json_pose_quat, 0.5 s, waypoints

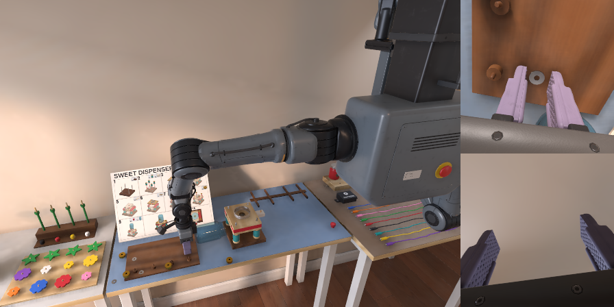R 513 -245 472, 95 6 30, 10 87 -49, 94. L 265 624 26, 0 0 -100, 100 8 0, 26. Base. Camera -555 608 845, 88 -19 -44, -22 -98 -2
{"right": {"position": [0.513, -0.245, 0.472], "rotation": [0.785, -0.176, 0.563, -0.189], "gripper": 0.094}, "left": {"position": [0.265, 0.624, 0.026], "rotation": [0.001, -0.680, -0.734, 0.001], "gripper": 0.026}, "base": [0.000, 0.000, 0.000]}

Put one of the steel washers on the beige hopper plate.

{"left": {"position": [0.265, 0.624, 0.019], "rotation": [0.001, -0.679, -0.734, 0.000]}}
